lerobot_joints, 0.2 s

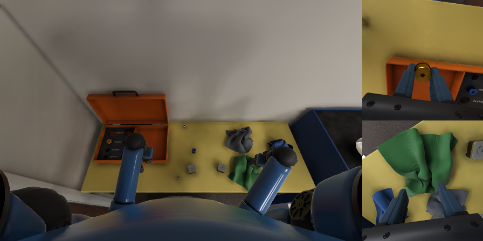R joints 38 -14 124 3 -102 -21, 316 -387 132, 14 -4 -99, 29 96 0, 58. L joints -7 -12 119 1 -107 3, 352 181 111, 0 -1 -100, 7 100 -1, 31. Torso joints 775. Base. Head 0 57. Camera 100 0 887, 54 0 -84, 0 -100 0
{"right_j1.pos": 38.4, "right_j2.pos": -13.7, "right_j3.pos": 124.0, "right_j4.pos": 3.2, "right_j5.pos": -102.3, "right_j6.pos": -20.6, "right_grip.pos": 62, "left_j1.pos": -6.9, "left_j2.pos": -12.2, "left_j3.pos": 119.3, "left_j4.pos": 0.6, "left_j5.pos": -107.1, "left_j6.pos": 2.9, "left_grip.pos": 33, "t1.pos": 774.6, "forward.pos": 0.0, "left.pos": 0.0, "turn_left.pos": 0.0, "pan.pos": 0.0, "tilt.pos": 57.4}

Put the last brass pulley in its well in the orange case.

{"right_j1.pos": 38.4, "right_j2.pos": -13.7, "right_j3.pos": 124.0, "right_j4.pos": 3.2, "right_j5.pos": -102.3, "right_j6.pos": -20.6, "right_grip.pos": 62, "left_j1.pos": -0.2, "left_j2.pos": -8.1, "left_j3.pos": 115.5, "left_j4.pos": 0.0, "left_j5.pos": -107.5, "left_j6.pos": -3.1, "left_grip.pos": 26, "t1.pos": 774.7, "forward.pos": 0.0, "left.pos": -0.1, "turn_left.pos": 0.0, "pan.pos": 0.0, "tilt.pos": 57.4}
